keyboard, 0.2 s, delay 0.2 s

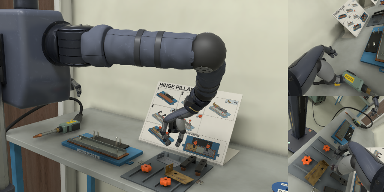R 114 409 1031, 0 100 -8, -86 4 50, 20, tips 15 29 124, 23 64 126, 6 65 125, -10 40 66, -22 39 60. L -358 366 1490, 27 96 -10, -94 24 -22, 74, tips 15 -2 125, 23 -91 125, 7 -91 125, -10 -40 66, -22 -39 59. Base. Camera 535, 1 23 97, 100 -3 0

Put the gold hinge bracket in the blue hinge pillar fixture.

R> a1 f18 i1 e4 x1
